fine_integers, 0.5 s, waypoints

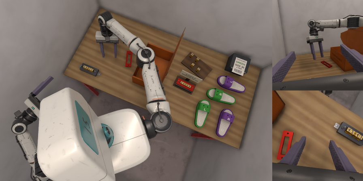R 554 -126 948, -31 16 -94, 34 94 5, 66. L 385 166 1122, 51 -86 0, -85 -51 14, 128. Base. Camera 54 -131 1940, 22 -8 -97, -33 -95 0
55373,-12638,94801,-4703,-27608,-1528,6626,38461,16608,112206,16242,-7794,14980,12800,0,0,0

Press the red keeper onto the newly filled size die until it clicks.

54930,-24091,89311,-5586,-26925,-1112,6625,38443,16572,112216,16236,-7803,14978,12800,-2,-5,-1
